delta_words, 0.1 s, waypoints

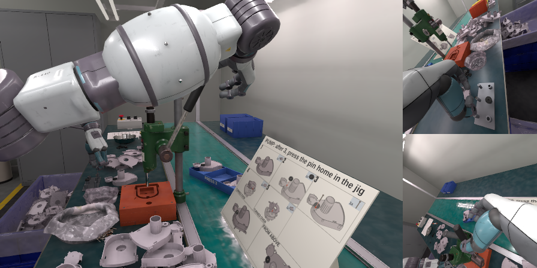R 30 29 713, -64 42 64, 77 36 54, 72, tips 22 12 153, 30 104 155, 6 105 155. L -436 403 1044, 0 100 -1, -72 0 70, 10, tips 24 -35 133, 26 -76 135, 9 -54 92. Base. Camera 1231, 0 23 97, 100 -1 0

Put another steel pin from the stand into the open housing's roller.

R left 1 down 1 tipaway 0 open 1t499500500i500500500m500500500 L left 4 down 10 tipaway 0 close 3t500496500i500501499m500500501 B500500500
